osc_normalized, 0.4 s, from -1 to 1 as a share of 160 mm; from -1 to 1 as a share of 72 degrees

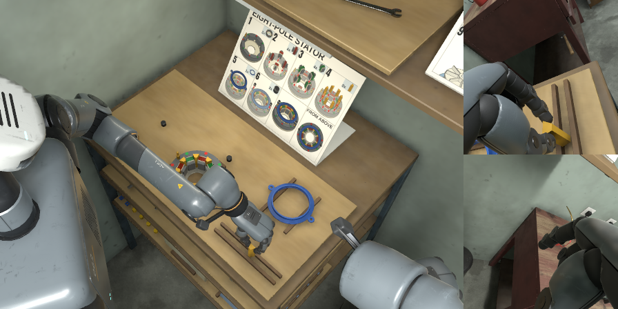R 555 -243 494, 0 0 -100, 100 0 0, 71, tips 17 -13 122, 29 105 124, 6 44 75, -13 40 67. L 446 80 74, -1 -1 -100, -73 68 0, 3, tips 16 -31 123, 24 -57 125, 6 -44 71, -13 -40 63. Base. Camera 241 -393 1200, 17 55 -82, 95 -31 -1

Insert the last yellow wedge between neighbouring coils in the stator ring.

[0.000, 0.000, 0.000, 0.000, 0.000, 0.000, -0.48, 0.000, 0.000, 0.000, 0.000, 0.000, 0.000, 0.000, 0.000, 0.000, 0.000, 0.000, 0.000, -0.067, 0.275, 0.240, -0.002, -0.001, -0.256, 1.00, 0.002, -0.017, -0.003, 0.000, 0.007, -0.007, 0.000, 0.000, -0.024, -0.001, 0.000, -0.025, 0.000, 0.000, 0.000]
